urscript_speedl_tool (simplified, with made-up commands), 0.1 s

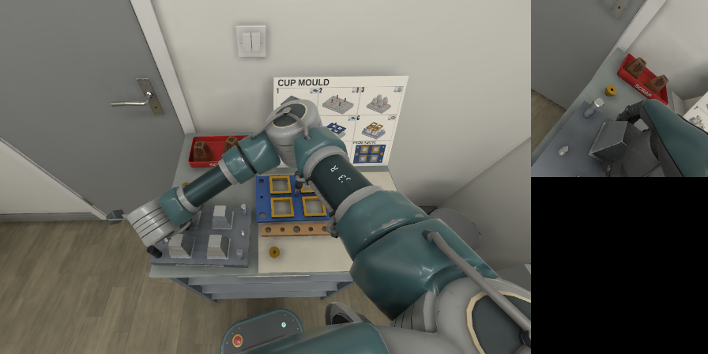R -225 597 279, 1 100 0, 3 0 100, 49, tips 15 13 125, 24 76 126, 7 76 125, -10 43 56, -22 42 51. Base. Head -16 55. Camera 649, 0 82 57, 100 0 0

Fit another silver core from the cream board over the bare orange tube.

speedl(in_tool([0.000, 0.000, 0.000, 0.00, 0.00, 0.00]), a=5)
rq_move(119)
set_thumb([0.001, -0.011, 0.001])
set_index([0.000, 0.000, 0.000])
set_middle([0.000, 0.000, 0.000])
set_ring([0.000, 0.000, 0.000])
set_little([0.000, 0.000, 0.000])
set_base([0.000, 0.000, 0.00])
set_head([0.00, 0.00])
